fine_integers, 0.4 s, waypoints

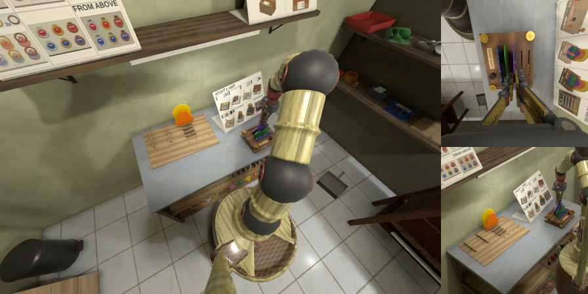R 457 -392 161, 0 0 -100, 100 0 0, 2. Base. Camera 37 153 874, 46 -26 -85, -49 -87 0
45683,-39241,16101,22197,22181,-23,181,0,0,0

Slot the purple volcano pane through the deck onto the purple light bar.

45744,-39059,16117,22228,22147,-25,2,-2,2,1
